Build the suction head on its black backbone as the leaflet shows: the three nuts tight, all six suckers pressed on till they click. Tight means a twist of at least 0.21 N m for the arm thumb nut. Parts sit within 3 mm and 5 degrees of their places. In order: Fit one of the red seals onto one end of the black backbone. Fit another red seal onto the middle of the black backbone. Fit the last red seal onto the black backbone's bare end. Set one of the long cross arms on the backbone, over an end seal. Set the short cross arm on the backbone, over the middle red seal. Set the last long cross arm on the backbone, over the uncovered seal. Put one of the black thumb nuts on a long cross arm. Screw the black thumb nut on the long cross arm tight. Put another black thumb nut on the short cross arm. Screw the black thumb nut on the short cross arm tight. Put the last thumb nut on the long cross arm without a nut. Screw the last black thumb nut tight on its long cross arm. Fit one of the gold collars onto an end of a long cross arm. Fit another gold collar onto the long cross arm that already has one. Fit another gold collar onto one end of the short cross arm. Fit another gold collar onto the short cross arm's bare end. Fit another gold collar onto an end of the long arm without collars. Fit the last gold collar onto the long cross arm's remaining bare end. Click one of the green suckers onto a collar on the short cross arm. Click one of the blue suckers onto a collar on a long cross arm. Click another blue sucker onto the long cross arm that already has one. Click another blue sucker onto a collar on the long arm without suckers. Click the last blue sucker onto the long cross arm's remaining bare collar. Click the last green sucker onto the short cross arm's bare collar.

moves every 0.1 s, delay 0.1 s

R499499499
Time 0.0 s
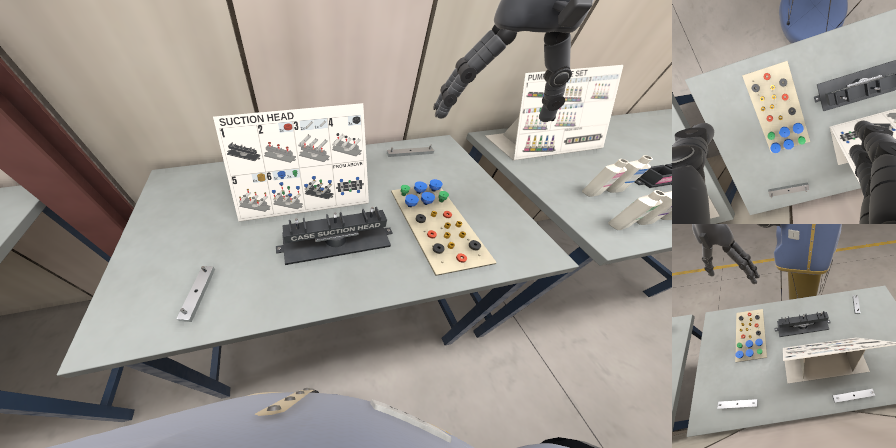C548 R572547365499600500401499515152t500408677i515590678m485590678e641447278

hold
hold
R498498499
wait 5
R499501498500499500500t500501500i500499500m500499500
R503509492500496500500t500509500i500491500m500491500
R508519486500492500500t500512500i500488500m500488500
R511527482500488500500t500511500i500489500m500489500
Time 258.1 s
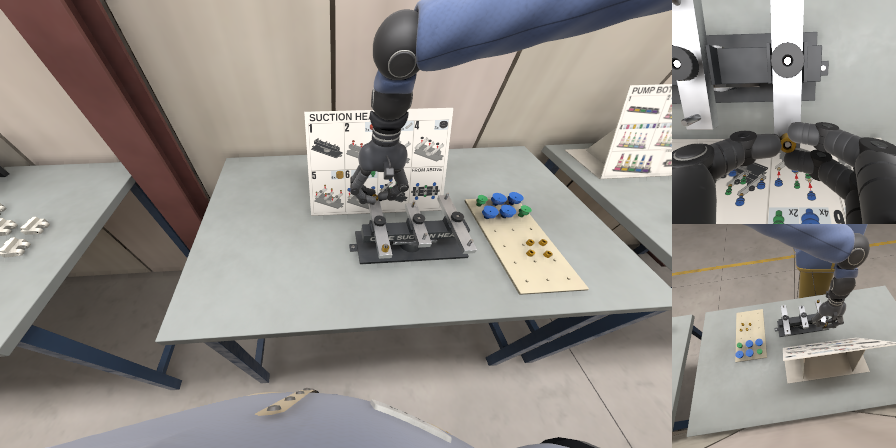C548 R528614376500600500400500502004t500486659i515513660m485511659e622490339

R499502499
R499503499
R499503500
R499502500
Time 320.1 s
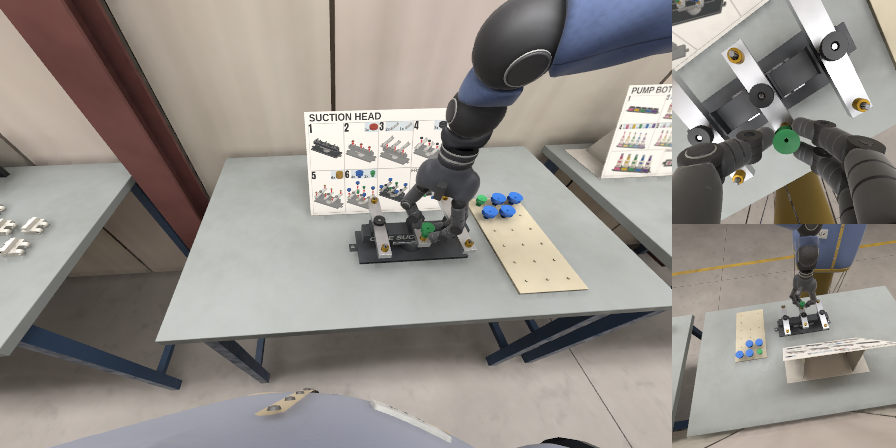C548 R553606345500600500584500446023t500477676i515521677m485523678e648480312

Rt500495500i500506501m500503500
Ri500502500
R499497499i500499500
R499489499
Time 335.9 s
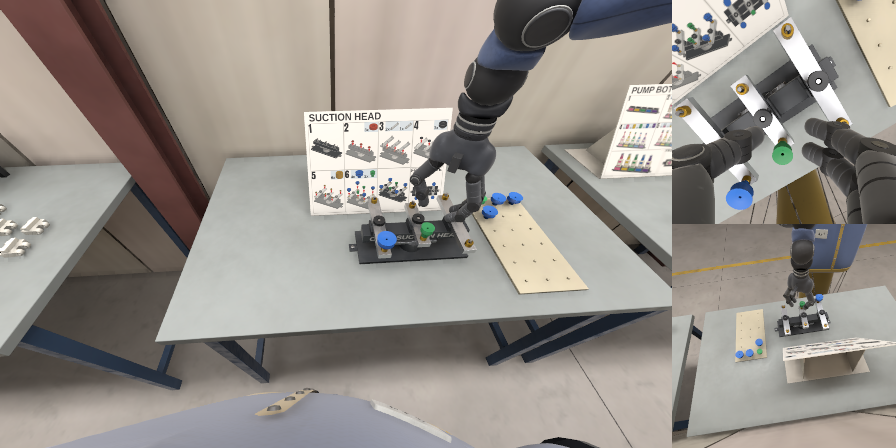C548 R565599356499600499583500444044t500466676i515532678m485532678e656481304

R551514527e522519487
R550514527e520518488
R550515526e517518490
R549516526
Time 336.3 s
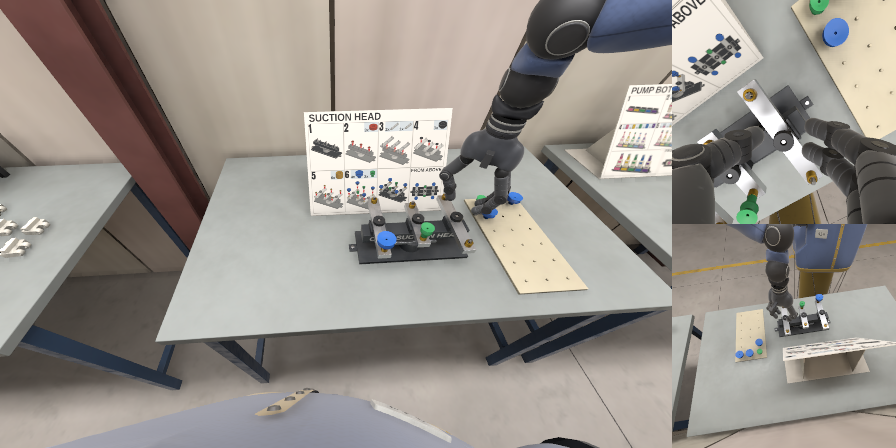C548 R586605368499600499583500444044t500466676i515532678m485532678e665488298

R548518526
R547520526
R544525524e512526501
R538529521501499499500
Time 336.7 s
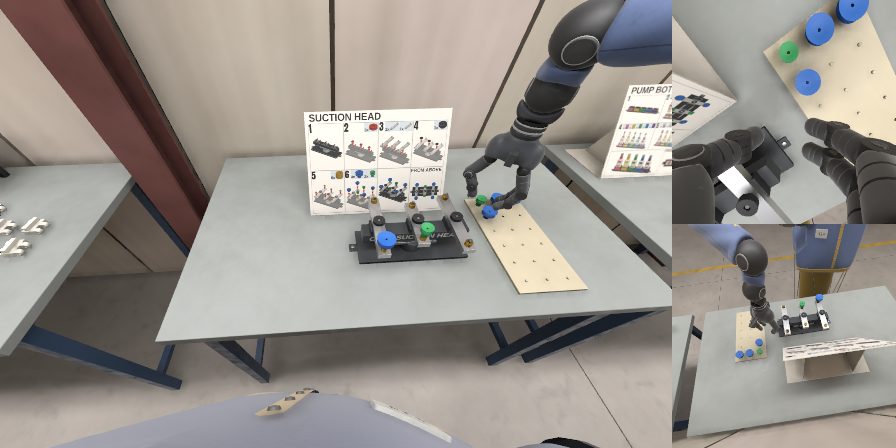C548 R606613379499600499583500444044t500466676i515532678m485532678e670497297

R526530514
R514525508
R504514502
hold
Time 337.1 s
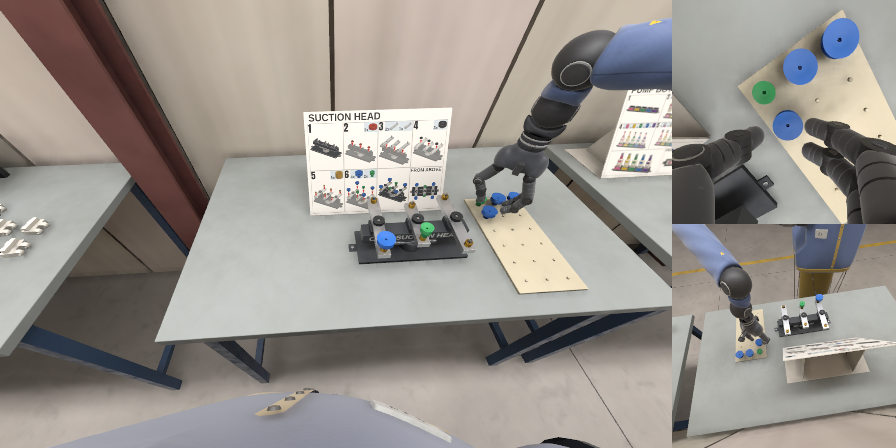C548 R616625384499600499583500445044t500466676i515532678m485532678e672504298

hold
hold
hold
R499499500
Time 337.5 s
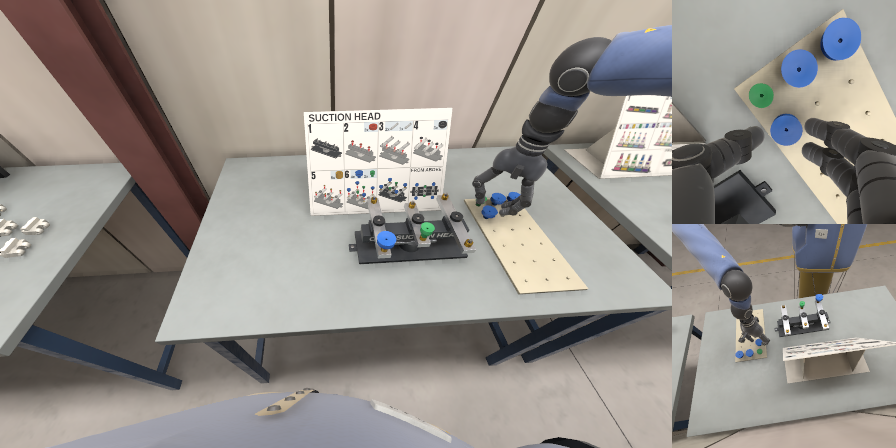C548 R617625384500600500583500445044t500466676i515532678m485532678e672504298

R499498500
hold
hold
hold
R499503498
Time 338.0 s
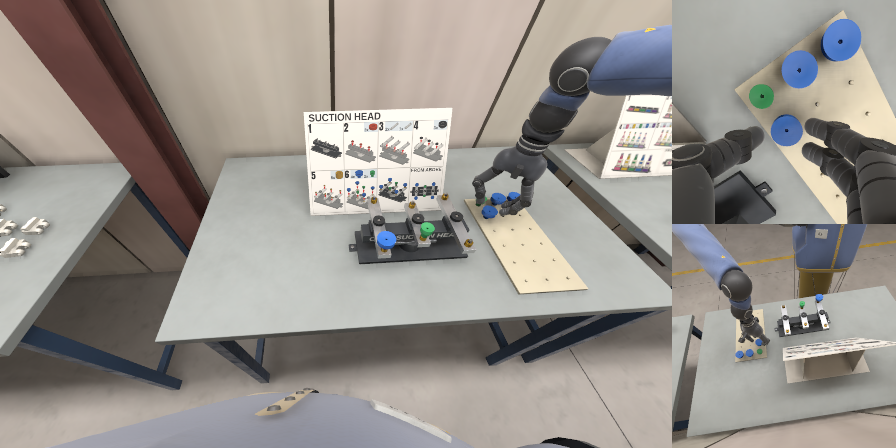C548 R617625385500600500583500445044t500466676i515532678m485532678e672504298

R499507498
R499509498
R499509499
R498508499
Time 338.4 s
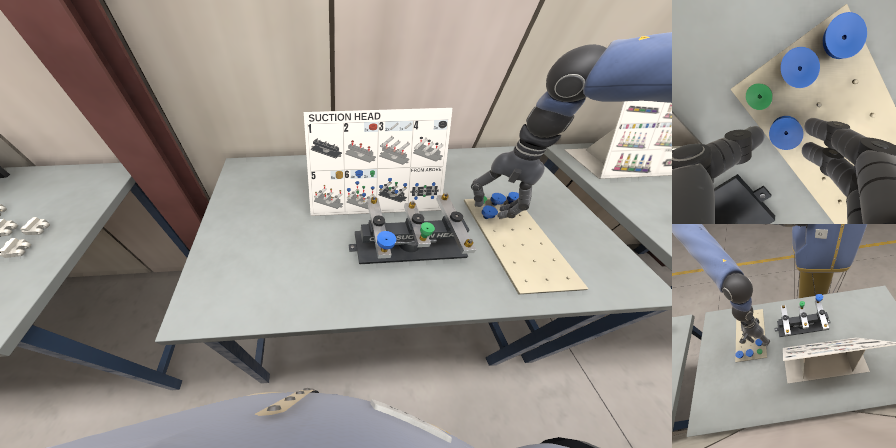C548 R617629384500600500583500445044t500466676i515532678m485532678e672506299

R499507499
R499504499
R499502499
hold
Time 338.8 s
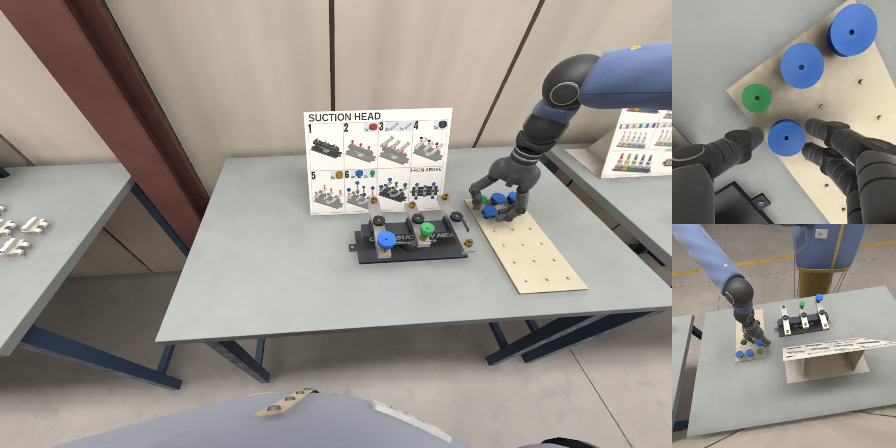C548 R617632384500600500583500445044t500466676i515532678m485532678e673507300

hold
Rt500504500i500497500m500497500
Rt500505500i500496500m500496500
hold
Rt500505500i500496500m500496500
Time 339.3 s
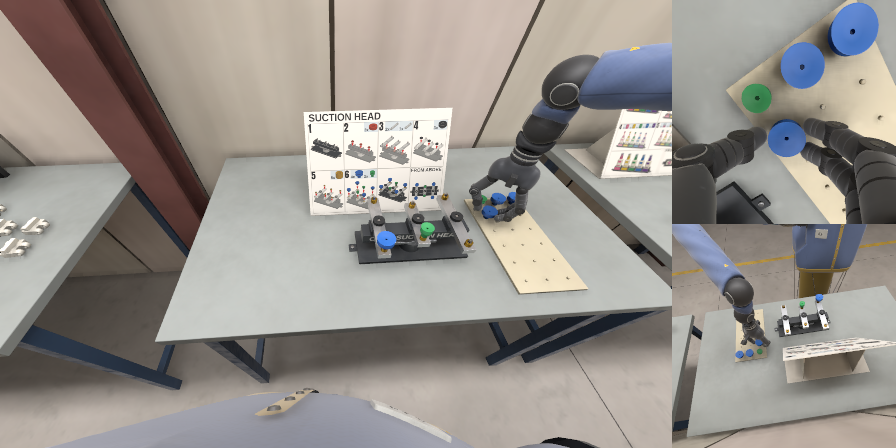C548 R617632384500600500583500445036t500470676i515529678m485529677e673507300

Rt500505500i500496500m500496500
Ri500496500
Rt500499500i500501500m500496500
Rt500505498i500497499m500498499
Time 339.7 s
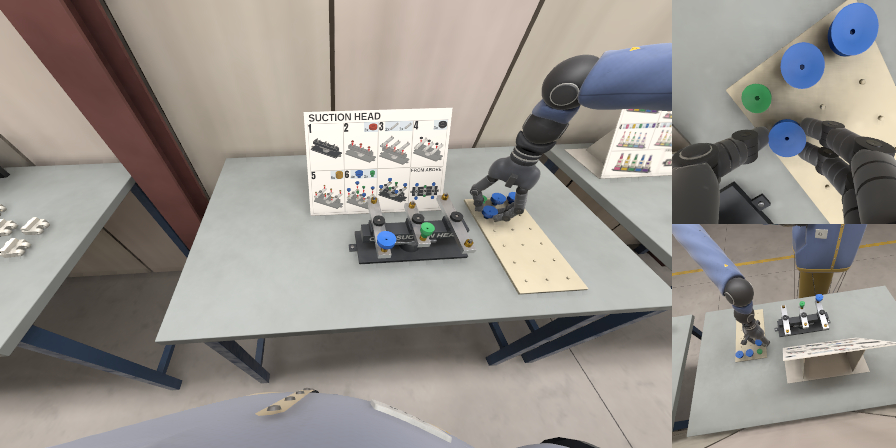C548 R617632384500600500583500445031t500473677i515527678m485526678e673507300

Rt500514495i500490497m500491497
Rt500522492i500485496m500486496
Rt500519493i500485496m500486496
Rt500518493i500484495m500485495
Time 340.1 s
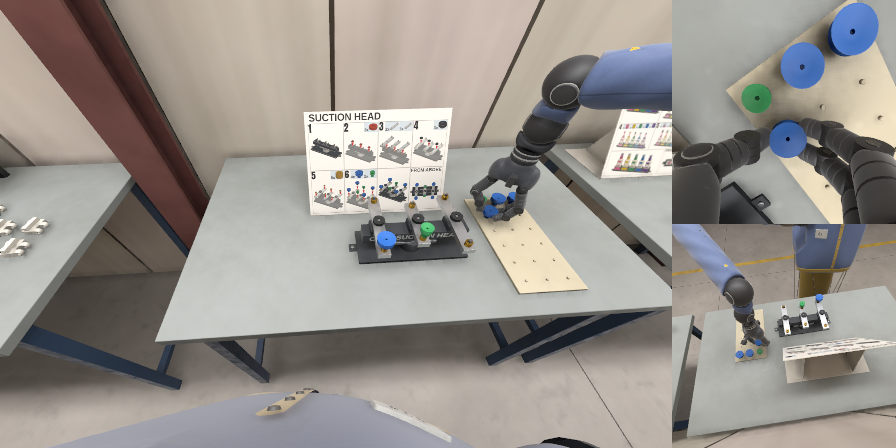C548 R617632384500600500583500445025t500478675i515526677m485524677e673507300

Rt500518493i500483495m500484495
Rt500519493
Ri500483494m500485495
Rt500520492i500483494m500485495
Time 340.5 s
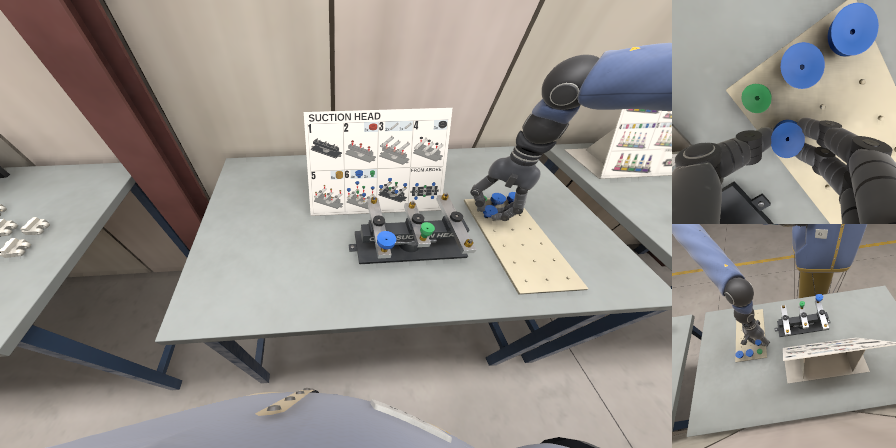C548 R617632384500600500583500445021t500479675i515524677m485522677e673507300

R499495499i500482494m500484495e498497501
R499490499t500519492i500482494
R498483499
R498477499
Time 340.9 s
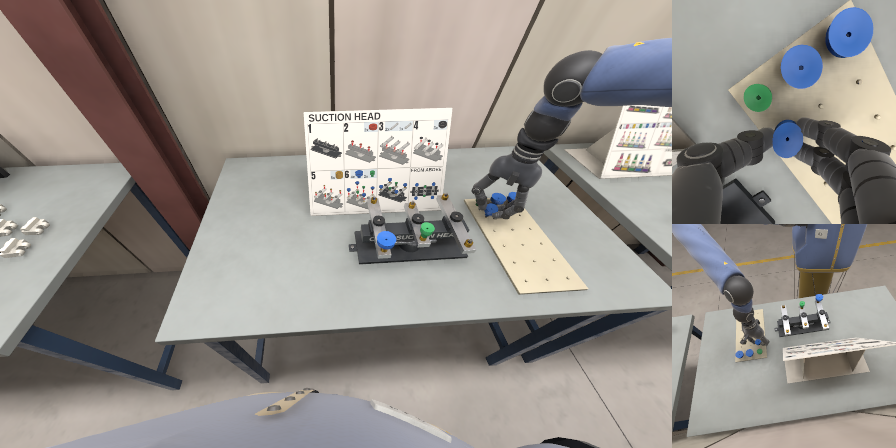C548 R617629384500600500583500445019t500480675i515522677m485521677e672505299

R495466499
R490455499
R479449498e489475499
R468450497e483472505
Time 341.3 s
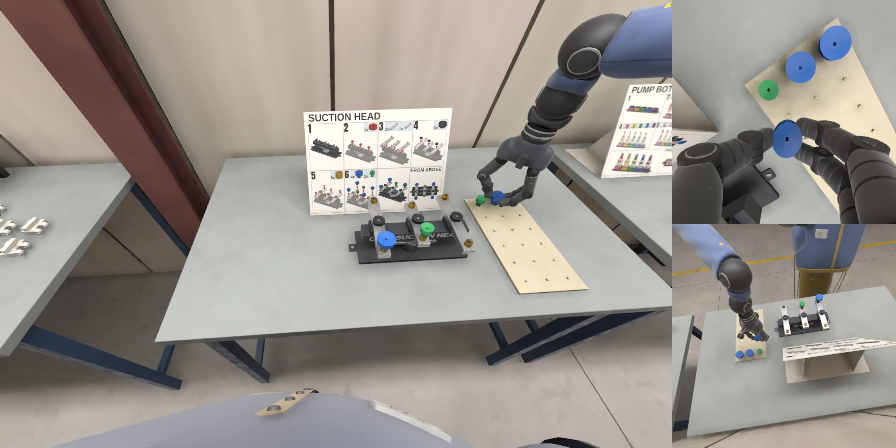C548 R612612384500600501583501445018t500480675i515522677m485520677e670497296

R455458497e480475512
R446469496e478481518
R441481495e475486524
R439490495e473489527
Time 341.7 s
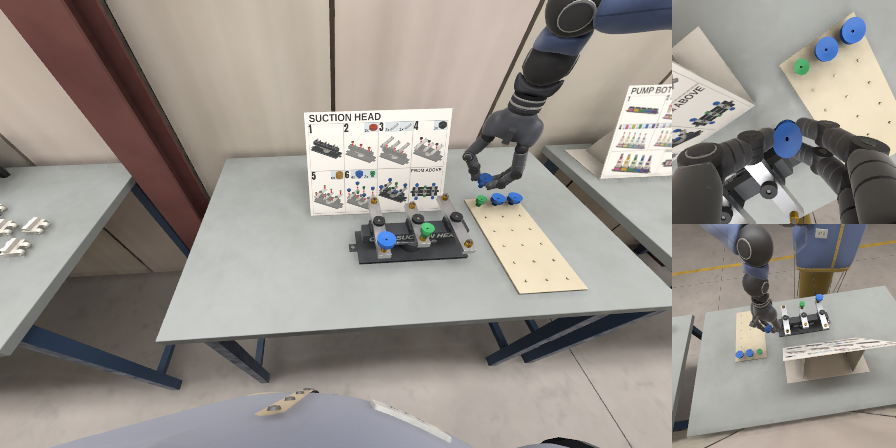C548 R592599382500600501583500445018t500481675i515522677m485520677e661487302

R437496494e472492529
R436499494e470495531
R436500494e469496531
R436500495e467497531
